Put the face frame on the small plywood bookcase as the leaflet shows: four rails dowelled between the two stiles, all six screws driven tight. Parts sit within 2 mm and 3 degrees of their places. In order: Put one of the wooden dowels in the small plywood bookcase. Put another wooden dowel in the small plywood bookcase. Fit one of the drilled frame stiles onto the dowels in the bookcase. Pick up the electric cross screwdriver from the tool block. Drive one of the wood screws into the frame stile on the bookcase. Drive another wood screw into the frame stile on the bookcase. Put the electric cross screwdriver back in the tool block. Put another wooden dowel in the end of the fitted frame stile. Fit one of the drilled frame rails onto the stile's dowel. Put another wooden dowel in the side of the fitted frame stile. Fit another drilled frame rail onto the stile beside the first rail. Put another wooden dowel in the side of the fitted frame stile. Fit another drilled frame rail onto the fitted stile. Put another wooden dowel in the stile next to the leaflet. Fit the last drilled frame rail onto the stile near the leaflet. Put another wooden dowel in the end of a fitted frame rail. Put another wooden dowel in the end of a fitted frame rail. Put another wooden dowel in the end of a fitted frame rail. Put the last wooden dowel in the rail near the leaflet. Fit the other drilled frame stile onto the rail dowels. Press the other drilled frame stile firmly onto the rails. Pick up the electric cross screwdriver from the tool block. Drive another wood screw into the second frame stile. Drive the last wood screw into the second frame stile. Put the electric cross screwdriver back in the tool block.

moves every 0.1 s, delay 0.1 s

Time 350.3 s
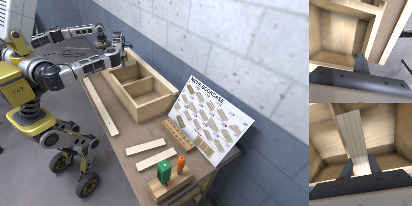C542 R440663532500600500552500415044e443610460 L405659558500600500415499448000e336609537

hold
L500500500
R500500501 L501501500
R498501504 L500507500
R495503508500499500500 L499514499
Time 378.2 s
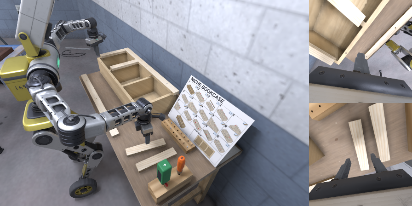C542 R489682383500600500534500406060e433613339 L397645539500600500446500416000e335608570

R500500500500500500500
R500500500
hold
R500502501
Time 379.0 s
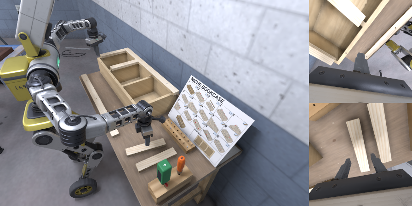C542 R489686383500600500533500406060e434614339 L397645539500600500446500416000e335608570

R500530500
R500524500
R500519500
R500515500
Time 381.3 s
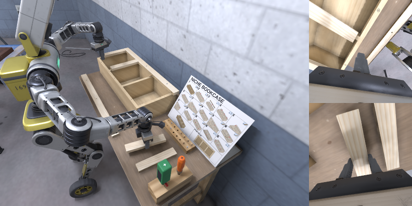C542 R489694385500600500534500406044e436617341 L410650529500600500434500425000e352609569

R494452531500497501500e503491503 L538514469499513499500e547502484
R493455534500497501500 L537514470499513499500
R493460537500497501500e513486516 L535513471500512499500
R492470543500497500500e517485522 L528511477500509500500
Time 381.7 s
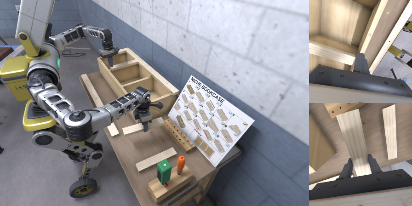C542 R486671399500600500538500408044e440610346 L428656514500600500420500440000e377611560

R491482549500497500500 L519507485500506499500
R490492554500497500500 L509504493500503499500
R489497557500497500500 L503501498
R489500558500497500500
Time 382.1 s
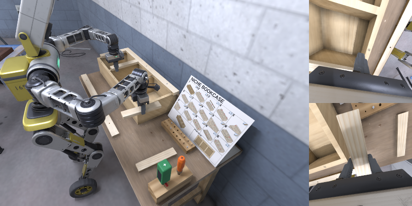C542 R482664418500600500542500409044e447607356 L435659508500600500415500447000e382612557

R489500558500496500500e517496544
R489500558501496500500e514496546
R489499558501497500500e511498549
R489500558500497500500e507500550
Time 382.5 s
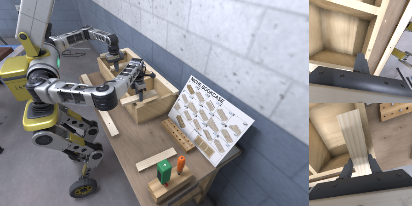C542 R477664444500600500547500412044e454606376 L435659508500600500415500447000e382612557

R489499558500497499500e504501554
R489498556501497499500e500500553
R490498553501497500500e495498549
R493498541
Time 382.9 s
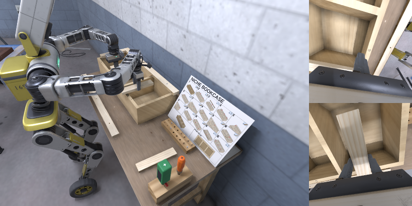C542 R472664469500600499551499414044e456606399 L435659508500600500415500447000e382612557

R495497528500498500500
R497498514
hold
hold
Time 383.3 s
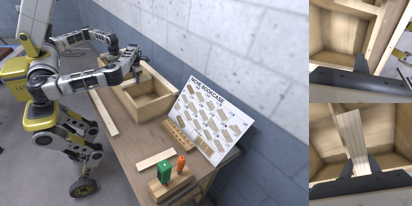C542 R469663482500600499553500415044e453606412 L435659508500600500415500447000e382612557

hold
R499502504 L500507500
R496504509 L499515499
R494506514 L498523499
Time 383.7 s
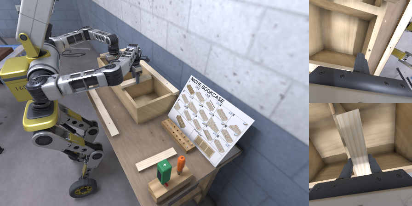C542 R469663483500600500553500415044e453606413 L435660508500600500415500447000e382613557

R493507516 L498527499499501500500
R494509514501501500500 L497526498
R496509511 L496522497e498508500
R498506506 L495513497e499502500
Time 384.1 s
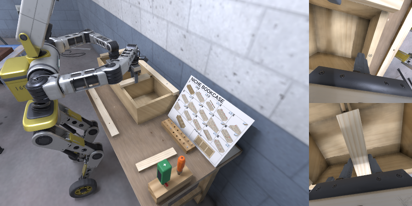C542 R467667489500600500553500415044e452609419 L434671508500600499415500447000e382618557

R500504502 L495506497
R501503500 L497502498
hold
hold
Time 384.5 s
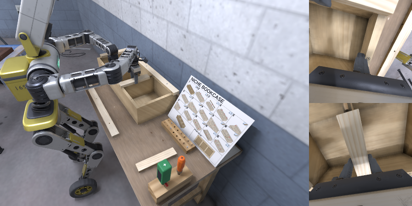C542 R466669491500600500552501415044e451610420 L433675506500600499415500447000e381619557

R500500500
R501501500
R502502501
R504503503
R505503504
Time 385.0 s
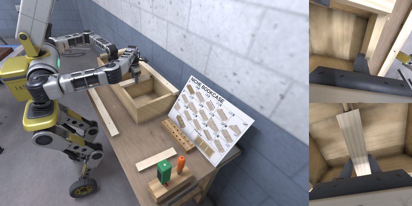C542 R467669491500600500552500415044e451610420 L433675506500600500415500447000e381619557

R506503504
R506503503
R507503504 L500500500500500501500
R508503505
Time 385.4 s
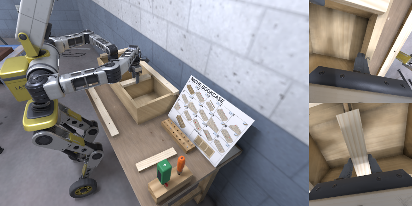C542 R469669492499600500553500415044e450610423 L433675506500600500415500447000e381619557

hold
hold
hold
R501501501500500500500
hold
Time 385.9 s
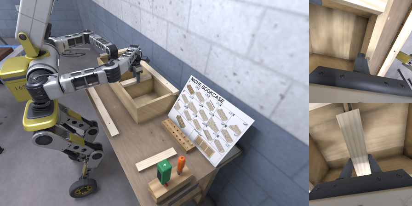C542 R469669493499600499552500415044e449610424 L433675506500600500415500447000e381619557

hold
hold
R500500500
hold
hold
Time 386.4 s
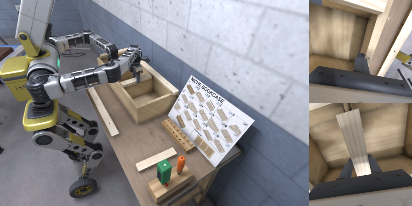C542 R469669493499600499552500415044e449610424 L433675506500600500415499447000e381619557

hold
R500500500500500500515
R500500500500500500512
hold
hold
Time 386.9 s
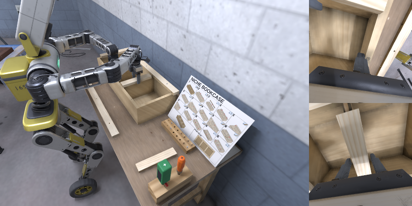C542 R469669493499600499552500415056e449610424 L433675506500600500415499447000e381619557

R499500500
R496500497501500499500
R490500492
R480498485500499499500
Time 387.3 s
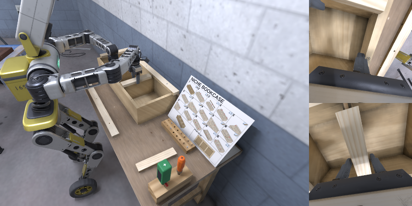C542 R468669492500600500552500415056e450610423 L433675507500600500415499447000e381619557

R472497481
R468498479
R467500479e506496477
R466501479e504495481
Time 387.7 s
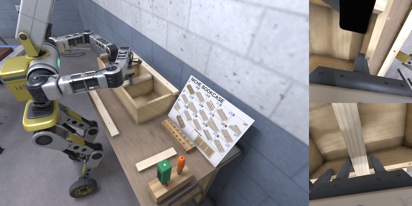C542 R456668483501600500553500415056e454609413 L433675506500600500415499447000e381619557

R468500480
R475500484
R482499489
hold
